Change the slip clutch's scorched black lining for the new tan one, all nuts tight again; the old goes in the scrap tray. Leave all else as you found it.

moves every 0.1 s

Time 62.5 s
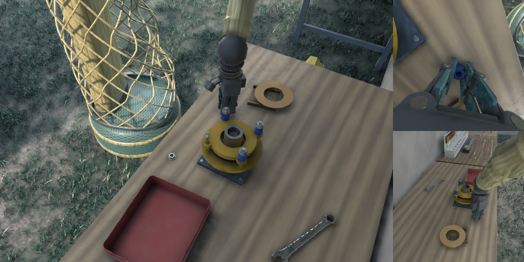C550 R522696438500600500481500598019e536555524

hold
hold
R500501500
R500502500
R500500500
hold
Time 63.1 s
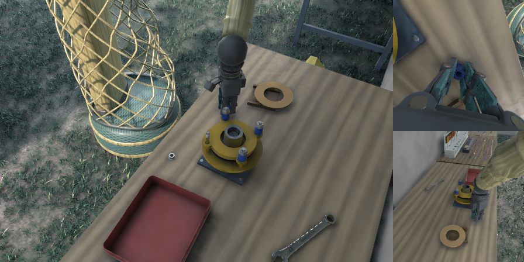C550 R522696438501600500481500598019e536555524

hold
hold
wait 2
R500500500500500500517
hold
hold
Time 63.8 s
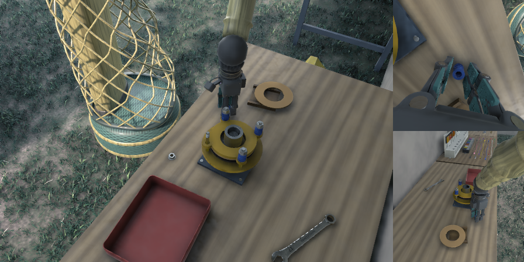C550 R522696438500600500481500598033e536555524

R500499501
hold
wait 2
R500495500
R500488500500501500500
R500477499500506500500
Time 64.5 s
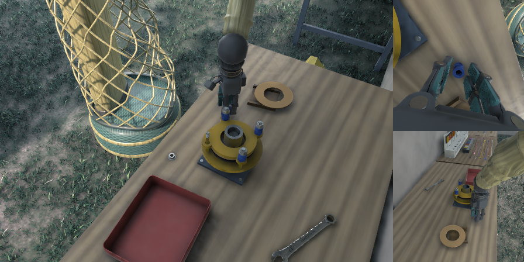C550 R522694438500600500481500598036e536553525

R501467497500512500494
R504460490500518501500
R508456483500523501500
R510456479500526500500
R511458476500526500500
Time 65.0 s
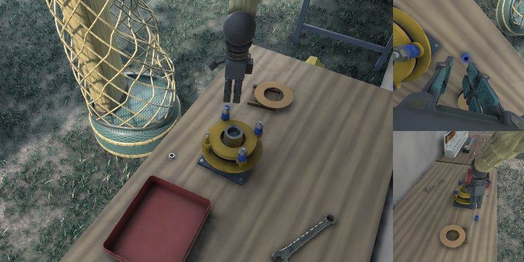C550 R525672432500600500517500599030e534541527

R513463472500526500500
R516468467500526501500
R518478461500525501500
R520488457500525500500
R520494457500525500500
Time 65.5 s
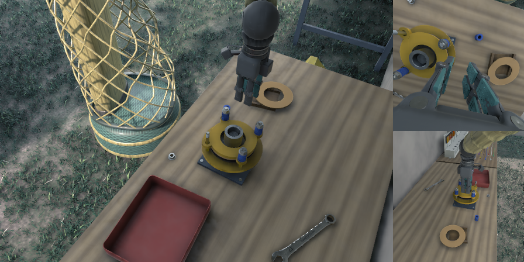C550 R532658415499600500556500583030e533542518

R519497459499524500500
R515503468499520499500
R511510478499516499500
R506517487499513499500
R503521495500512499500
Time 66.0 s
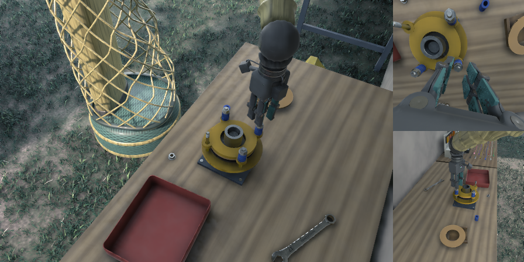C550 R540661397499600500584501554030e533552506

R501518500500507499500
R499510500
R499504501
R500501501500500500470
hold
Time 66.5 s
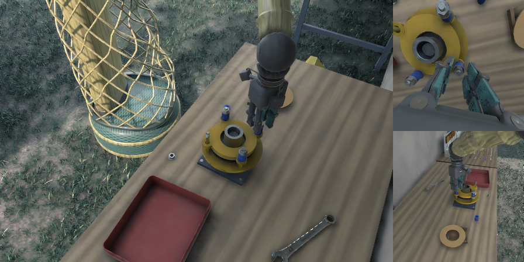C550 R541667397500600500587500549030e533555504

hold
hold
hold
hold
R499500501500494500500
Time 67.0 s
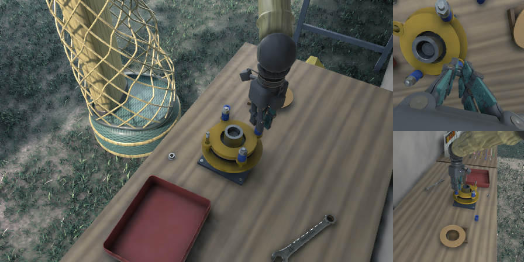C550 R541667397500600500587500550013e533556504

R499500501500485500500
R499500501500475500500
R499499501500467500500
R499499501500458500500e497489495
R499499501500451500500
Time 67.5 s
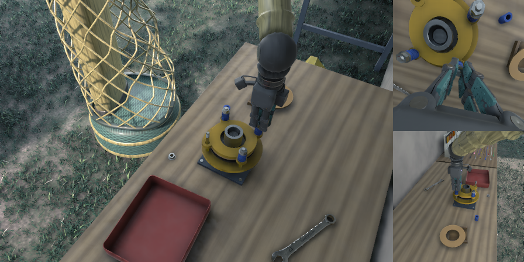C550 R541667397500600500546500589013e532553503

R499499501500449500500
R500499501500448500500
R500499501500448500500e495485491
R500499501500447499500
R499499501500447499500
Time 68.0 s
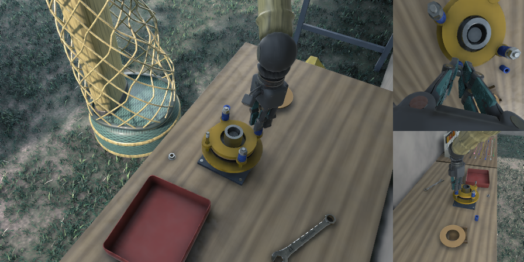C550 R541667397500600500452500588013e530546499

R499499501500447500500
R500499501500446500500e492483488
R500499501501446499500
R500499501501445499500
R499499501500444500500e488480483
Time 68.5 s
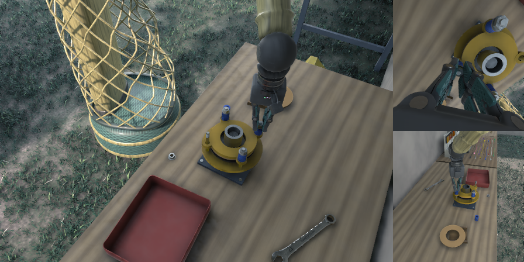C550 R541667397500600500400500506013e525537493

R500499501500444500500
R500499501501443499500
R500499501501443499500
R500499501501442499500e482480477
R500499501501441500500
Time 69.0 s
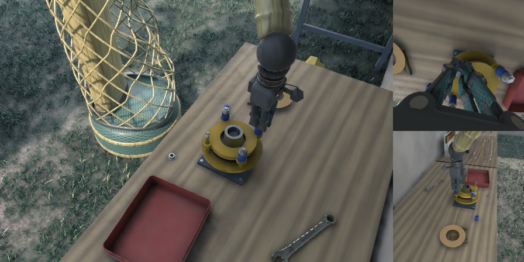C550 R541667397500600500437500422013e518528483

R500499501501441500500e478481473
R500499501501441499500
R500499501501440499500
R500499501501440499500e475486472
R500499502501440500500
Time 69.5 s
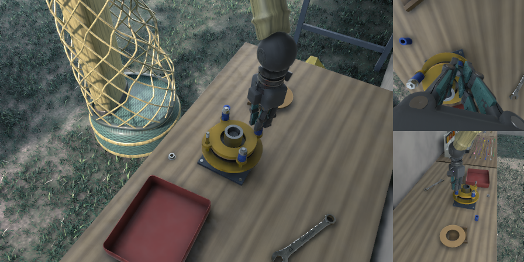C550 R541667397500600499542500409013e506519470

R500499502501441500500e473490471
R500499501501458500500
R500499501501482499500
hold
hold
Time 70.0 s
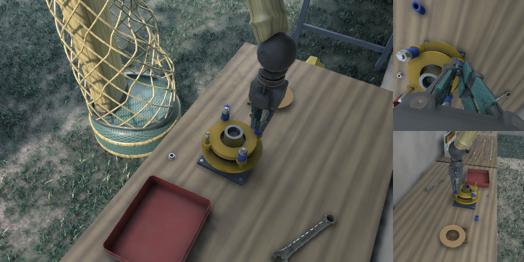C550 R540667397500600500586500449013e498516461

R500499502500500500512
hold
hold
R500499500
R500499500500507500500
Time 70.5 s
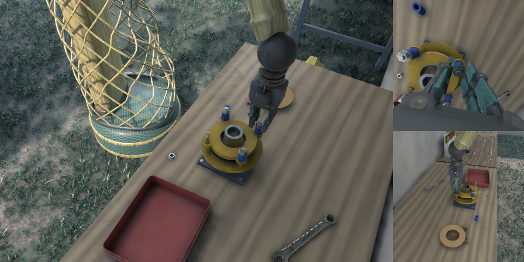C550 R541667397500600500586500449025e498516461

R499499500500529500500
R500499501500549500500
R500500501500557500500e523510524
R500500501500559500500
R499500500500559500500
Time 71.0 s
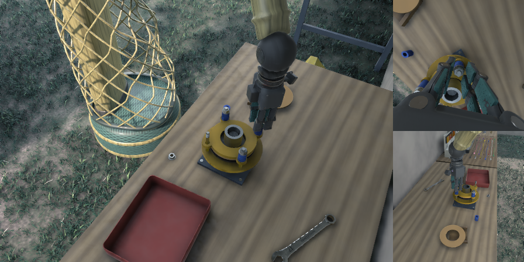C550 R541666397500600500509500400025e508520472

R500500500500558501500e521515525
R500500500500558501500
R500499501500558500500
R499499501500558500500e518518523
R499499500500558501500e516518521
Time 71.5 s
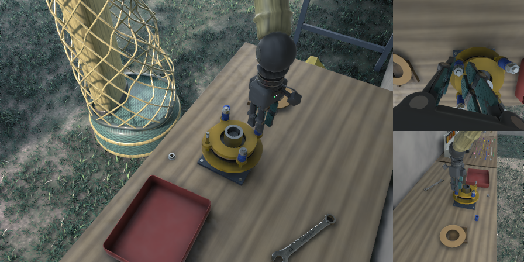C550 R540666397501600501416501445025e519529485

R500500500499557501500
R500500501499556501500e513517519
R499500501500556500500
R499499500500556500500
R499500500500555500500
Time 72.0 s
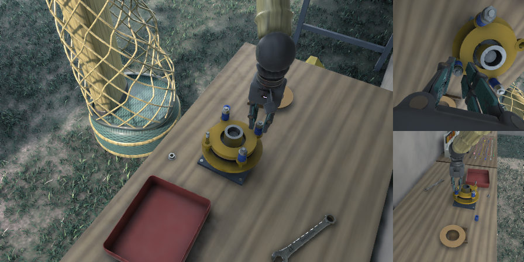C550 R541666397500600500411500545025e526539494

R501500501500554500500e508516513
R500500501500553501500
R500499500500553501500
R499500500500553500500e505512509
R500500501500553500500
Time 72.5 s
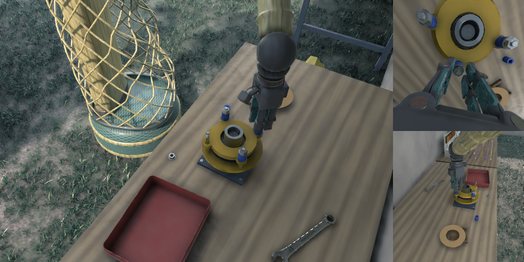C550 R541666397500600500489500599025e530548500

R499500500500553501500
R500500501500553501500
R500499501499553500500e503509505
R500499501500554500500
R500499500500550500475
